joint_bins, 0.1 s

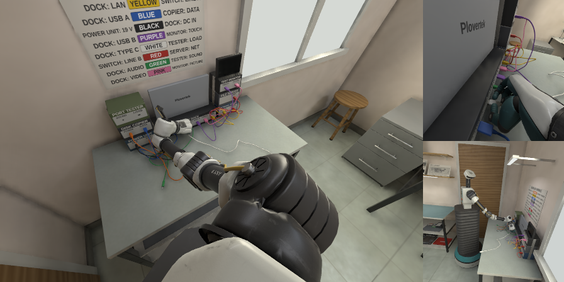R joints 36 17 40 -36 -68 129, 544 -539 835, 41 -26 -88, -45 -89 6, 2, tips 13 34 106, 18 58 108, 7 45 63, -10 43 56, -22 42 50. Torso joints 396. Base. Head -56 48. Camera 38 -68 1496, 36 -55 -75, -83 -56 1

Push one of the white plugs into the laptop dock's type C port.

128 128 128 128 128 128 2 128 128 128 128 128 128 128 128 128 128 128 128 128 128 128 128 128 128 128 128 128
